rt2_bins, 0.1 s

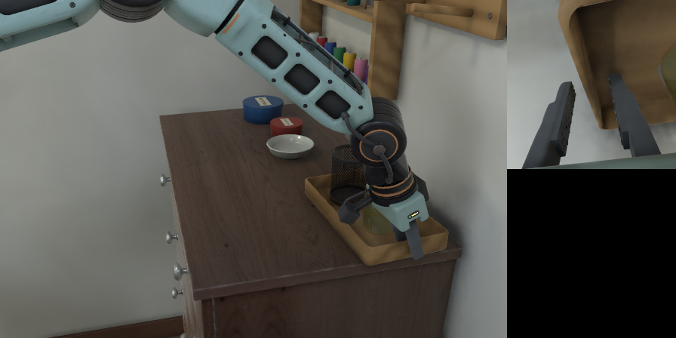R 598 -531 13, 27 -23 -93, 64 76 0, 32. Camera -110 -684 487, 76 48 -43, 53 -85 -1

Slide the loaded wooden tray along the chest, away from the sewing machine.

0 128 128 128 128 128 128 255
